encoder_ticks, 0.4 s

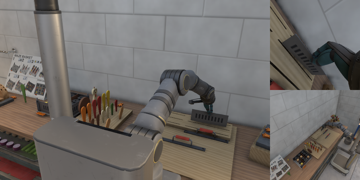R joints 4 57 -13 63 27 16 -36, 704 -123 104, 13 -21 -97, 99 5 13, 0, tips 12 33 104, 17 43 105, 3 45 105. Torso joints 582. Base. Camera -412 -196 657, 84 39 -38, 42 -91 1
2095,2701,1905,2760,2356,2231,1637,0,12,33,104,17,43,105,3,45,105,582,0,0,2048

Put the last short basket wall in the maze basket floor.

2078,2650,1873,2755,2343,2290,1663,0,14,45,100,17,34,101,3,42,104,582,0,0,2048
